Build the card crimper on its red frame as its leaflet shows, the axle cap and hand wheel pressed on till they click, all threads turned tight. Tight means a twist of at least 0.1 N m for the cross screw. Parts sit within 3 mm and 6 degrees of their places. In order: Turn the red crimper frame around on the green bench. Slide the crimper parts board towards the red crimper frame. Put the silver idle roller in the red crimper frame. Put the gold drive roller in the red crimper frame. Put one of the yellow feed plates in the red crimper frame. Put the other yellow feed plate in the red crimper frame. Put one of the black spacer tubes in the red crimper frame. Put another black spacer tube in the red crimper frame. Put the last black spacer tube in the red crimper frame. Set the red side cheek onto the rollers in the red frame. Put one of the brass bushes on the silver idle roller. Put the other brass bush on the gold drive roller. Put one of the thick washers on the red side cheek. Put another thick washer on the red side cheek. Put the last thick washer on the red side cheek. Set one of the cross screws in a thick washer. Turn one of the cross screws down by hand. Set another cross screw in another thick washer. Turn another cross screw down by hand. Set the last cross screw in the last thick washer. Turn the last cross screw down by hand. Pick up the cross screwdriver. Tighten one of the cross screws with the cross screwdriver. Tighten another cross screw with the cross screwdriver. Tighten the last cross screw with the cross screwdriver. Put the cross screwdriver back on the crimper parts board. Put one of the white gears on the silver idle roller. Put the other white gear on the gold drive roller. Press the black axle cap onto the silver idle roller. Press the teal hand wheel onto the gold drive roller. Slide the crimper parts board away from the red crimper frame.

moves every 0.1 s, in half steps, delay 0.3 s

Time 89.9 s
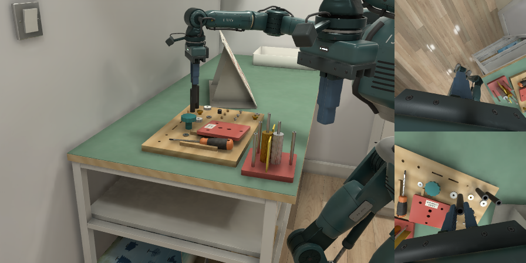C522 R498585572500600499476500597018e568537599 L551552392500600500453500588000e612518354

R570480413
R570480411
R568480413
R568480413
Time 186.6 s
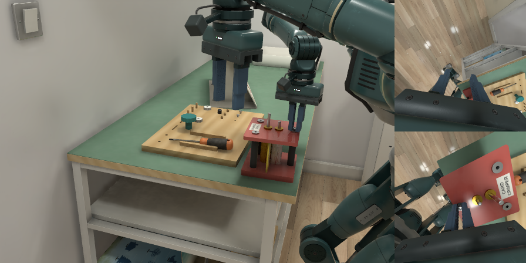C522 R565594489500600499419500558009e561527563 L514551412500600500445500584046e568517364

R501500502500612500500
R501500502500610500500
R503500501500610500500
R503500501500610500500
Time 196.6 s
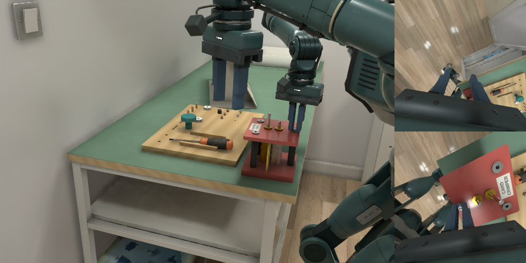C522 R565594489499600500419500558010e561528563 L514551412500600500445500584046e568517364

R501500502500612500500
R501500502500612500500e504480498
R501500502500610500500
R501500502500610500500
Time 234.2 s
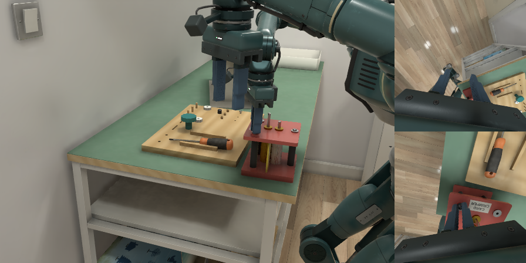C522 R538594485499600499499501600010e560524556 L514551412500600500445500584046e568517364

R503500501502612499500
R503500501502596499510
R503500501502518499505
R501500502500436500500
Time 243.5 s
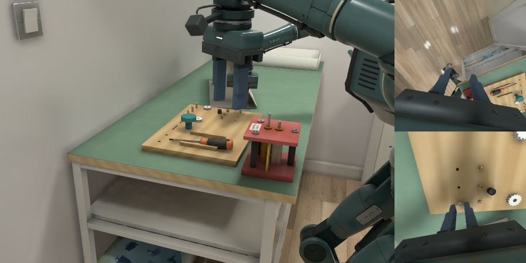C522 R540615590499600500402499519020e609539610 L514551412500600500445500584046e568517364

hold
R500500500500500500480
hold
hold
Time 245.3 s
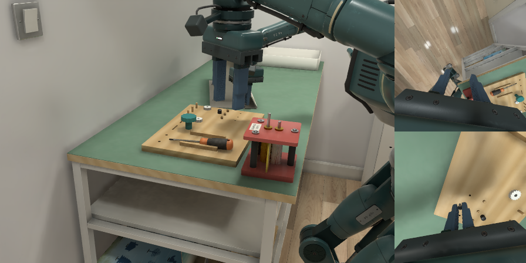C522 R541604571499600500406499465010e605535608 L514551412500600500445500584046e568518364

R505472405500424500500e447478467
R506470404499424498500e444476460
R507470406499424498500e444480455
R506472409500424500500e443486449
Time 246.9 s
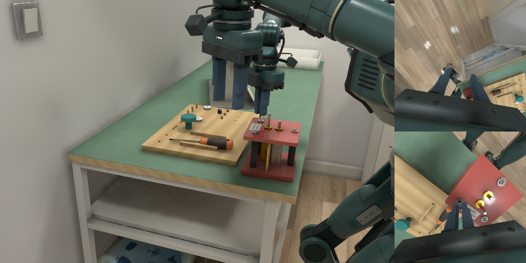C522 R544589506499600499555500417010e569526577 L514551412500600500445500584046e568517364

R503504503
R504504505
R504504505
R503506503
R502508499
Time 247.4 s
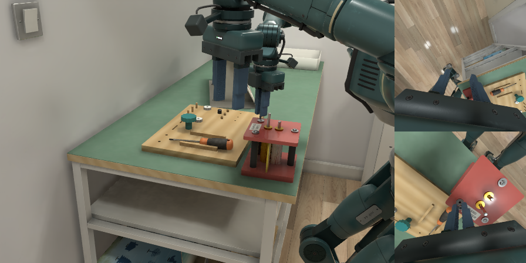C522 R545590507499600499555500416010e569526577 L514551412500600500445500584046e568517364

R500506500
R500500500
hold
hold
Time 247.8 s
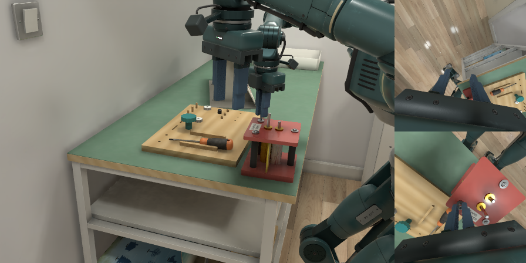C522 R545591507499600499555500416010e569527578 L514551412500600500445500584046e568517364

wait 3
R500498500
R500494500
hold
hold
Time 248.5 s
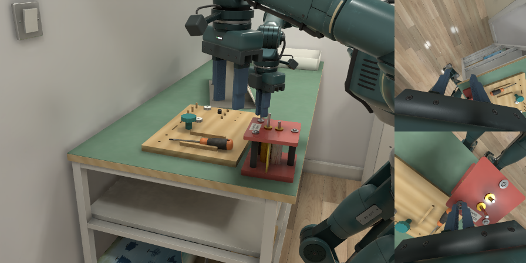C522 R545590507499600499555500416010e569527578 L514551412500600500445500584046e568517364

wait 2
R502502499
R502506499
R500508500
R500508500
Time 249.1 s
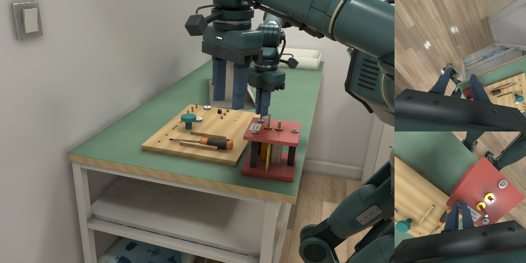C522 R545590507499600499555500416010e569527578 L514551412500600500445500584046e568517364

R500510500
R500510500
R500510500
R500500500
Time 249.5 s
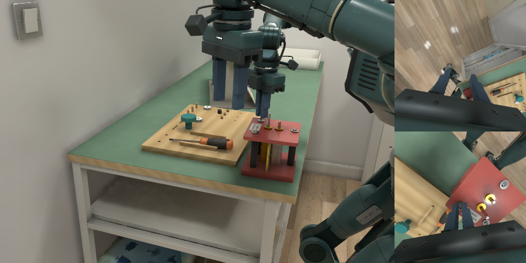C522 R545591507499600499555500416010e569527578 L514551412500600500445500584046e568517364

hold
hold
hold
hold
hold
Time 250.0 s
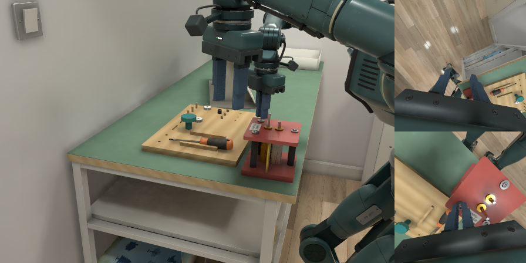C522 R545592507499600499555500417010e569528578 L514551412500600500445500584046e568517364

R500496500
R500494500
hold
hold
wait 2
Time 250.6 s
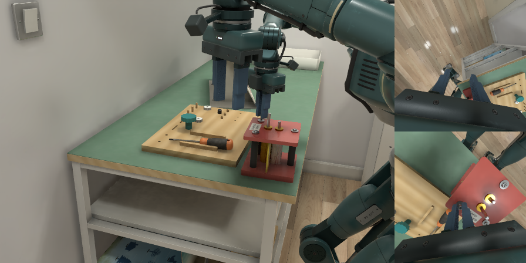C522 R545591507499600499555500416010e569528578 L514551412500600500445500584046e568517364

R500502500
R500504500
R500508500
R500510500
R500500500
hold
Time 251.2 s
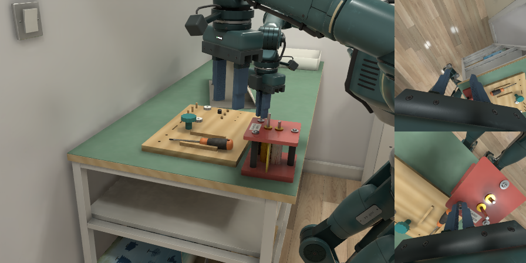C522 R545591507499600499555500416010e569528578 L514551412500600500445500584046e568517364

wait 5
R500498500
R500494500
hold
hold
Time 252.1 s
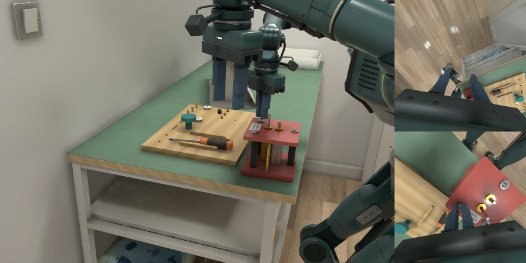C522 R545592507499600499555500416010e569528578 L514551412500600500445500584046e568517364

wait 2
R500502500
R500506500
R500508500
R500508500
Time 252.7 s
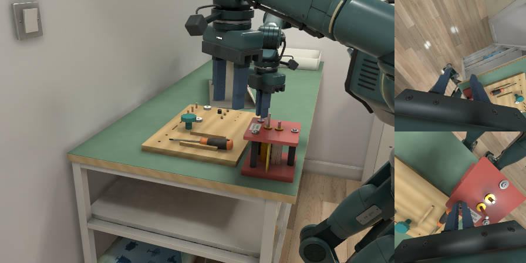C522 R545591507499600499555500416010e569528578 L514551412500600500445500584046e568517364

R500500500
hold
hold
hold
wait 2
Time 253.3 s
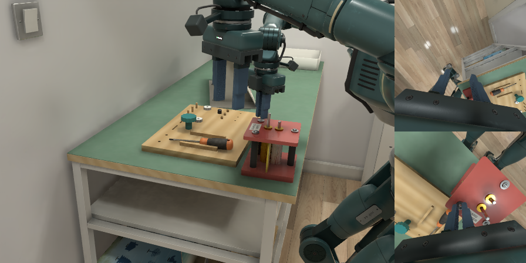C522 R545592507499600499555500416010e569528578 L514551412500600500445500584046e568517364

R497498499
R497494499
R500494500
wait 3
R500502500
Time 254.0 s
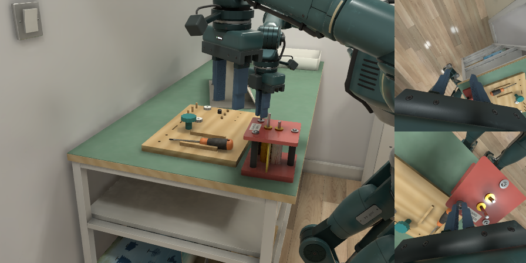C522 R545591507499600499555500416010e569528578 L514551412500600500445500584046e568517364

hold
R501506502
R500508500
R500508500
R500500500
hold
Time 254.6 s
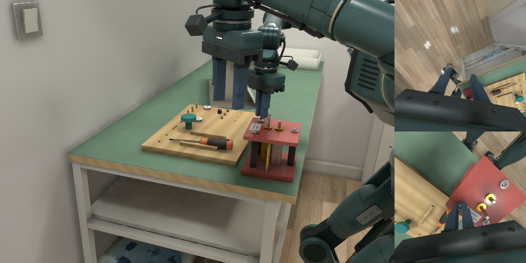C522 R545591507499600499555500416010e569528578 L514551412500600500445500584046e568517364

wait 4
R498498501
R498494501
hold
hold
hold
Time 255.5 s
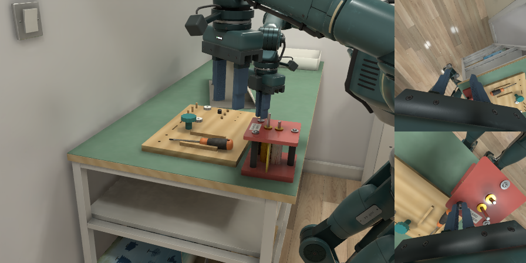C522 R545592507499600499555500416010e569528578 L514551412500600500445500584046e568517364

R502500499
R504502498
R503506497
R501508497
R500508500
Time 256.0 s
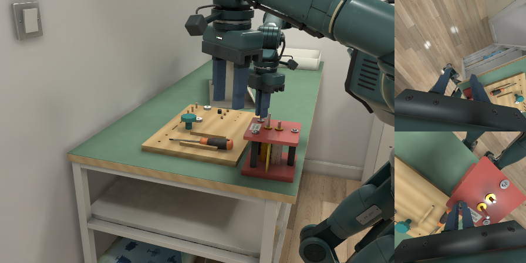C522 R545591507499600499555500416010e569528578 L514551412500600500445500584046e568517364

R500500500
hold
hold
hold
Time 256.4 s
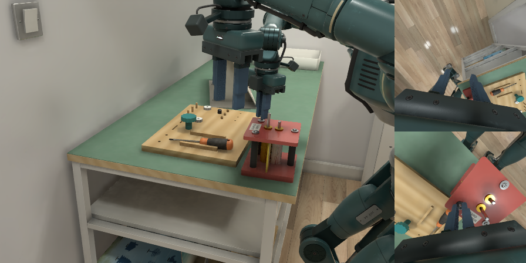C522 R545592507499600499555500417010e569528578 L514551412500600500445500584046e568517364

hold
hold
R500498500
R500494500
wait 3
R498500501
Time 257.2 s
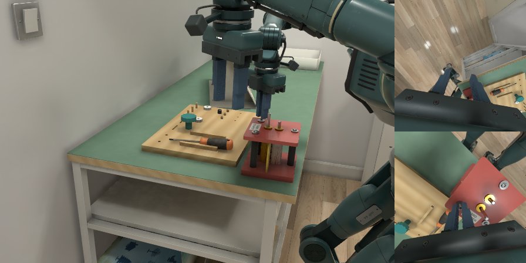C522 R545591507499600499555500417010e569528578 L514551412500600500445500584046e568517364

R496502500
R496506500
R498508501
R500508500
R503508501
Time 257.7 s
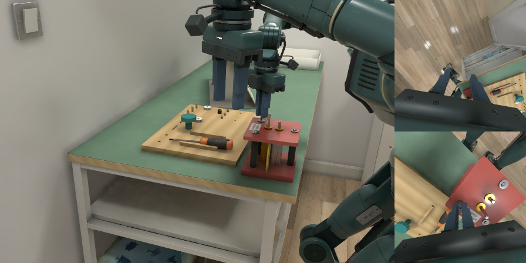C522 R545591507499600499555500416010e569528578 L514551412500600500445500584046e568517364

R503510501
R501510502
R503508501
R500500500
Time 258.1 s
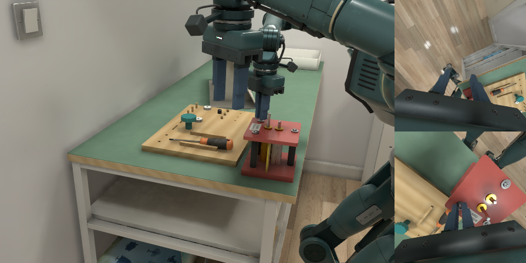C522 R545593507499600499555500417010e569529578 L514551412500600500445500584046e568517364

hold
hold
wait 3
R503500501500546500500
R503500501500592500500
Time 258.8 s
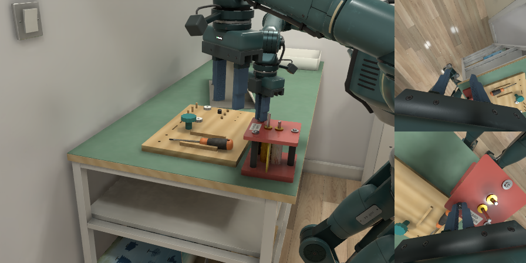C522 R545593507499600499555500416010e568529578 L514551412500600500445500584046e568517364

R503500501499610498500
R503500501499612498500e502488499
R503500501499612498500
R503500501500612500500
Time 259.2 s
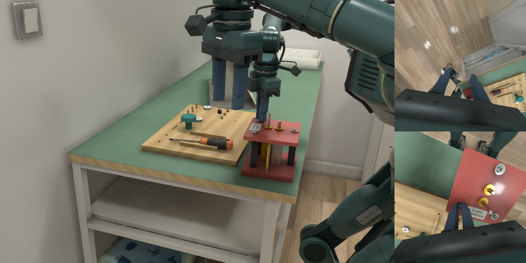C522 R545593507499600500515500401010e568529578 L514551412500600500445500584046e568517364

R503500501500610500500e502486499
R503500501499610498500
R503500501499612498500
R501500502500612500500
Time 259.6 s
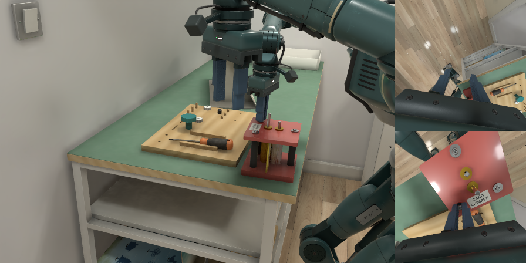C522 R545594507499600500436499423010e569527577 L514551412500600500445500584046e568517364

R501500502500612500500e503482497
R501500502500612500500
R501500502500612500500
R501500502500612500500
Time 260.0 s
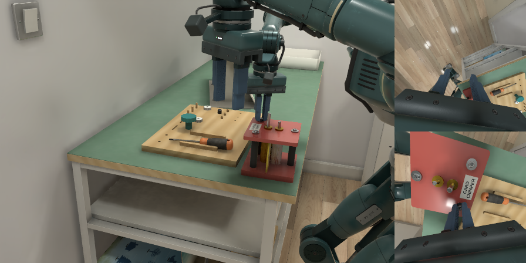C522 R545594507499600500400499495010e569525577 L514551412500600500445500584046e568517364

R501500502500612500500e504480494
R501500502500610500500
R501500502500610500500
R501500502500610500500
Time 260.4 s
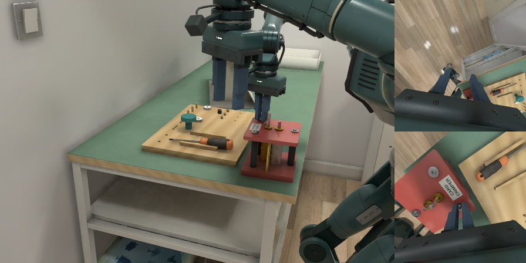C522 R545594507499600499429500571010e569522576 L514551412500600500445500584046e568517364

R501500502500612500500
R501500502500612500500e504478494
R501500502500612500500
R501500502499610498500
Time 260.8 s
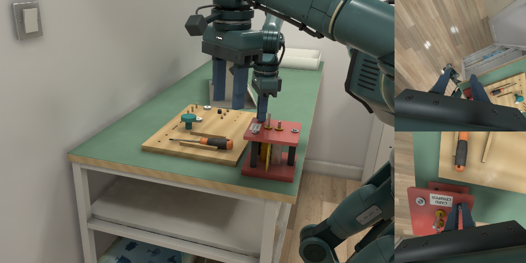C522 R545594507499600499504501600010e570518575 L514551412500600500445500584046e568518364

R501500502499612498500
R502500504500596500510e507476490
R502498504500518500505
R500498500500436500500
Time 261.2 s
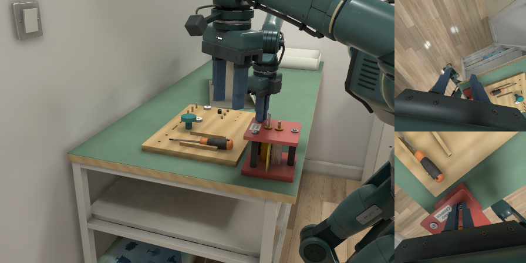C522 R545594507499600499577501564010e570514573 L514551412500600500445500584046e568517364

R499500498500396500500
R500500500500388500500
R500500500501390502500
R500500500501390502500
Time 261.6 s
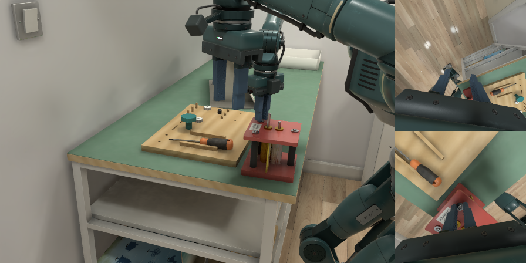C522 R545593507499600499574501567015e571513573 L514551412500600500445500584046e568517364

R500500500500390500500e497512503
R498500501500388500500
R499500498500390500500
R502500499500390500500
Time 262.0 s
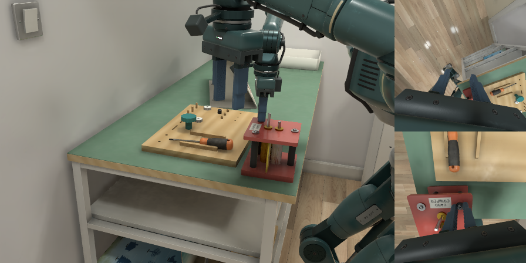C522 R545593507499600499500501600015e570518575 L514551412500600500445500584046e568517364

R500500500501390502500
R500500500501388502500e499510503
R500500500500388500500
R500500500500390500500
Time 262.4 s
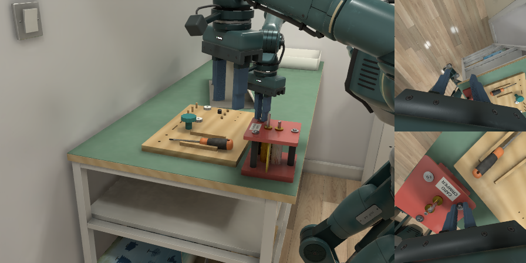C522 R545593507499600499426500568015e569521576 L514551412500600500445500584046e568517364

R500500500500388500500
R500500500500388500500e498508501
R500500500500388500500
R500500500501390502500
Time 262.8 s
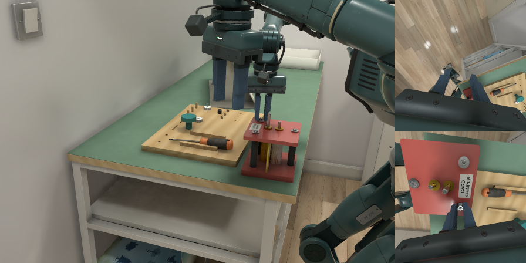C522 R545593507499600499400499491015e569524577 L514551412500600500445500584046e568517364

R500502500501390502500
R500500500502388499500
R500500500502390499500e498508501
R499500498500390500500
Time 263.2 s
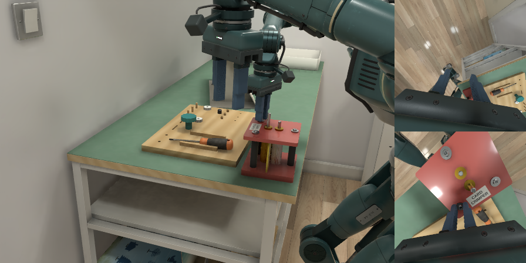C522 R545593507499600499440498420015e569526578 L514551412500600500445500584046e568517364

R499500498500390500500
R500500500501404502485
R500500500501480502500e501492497
R500500500500564500500
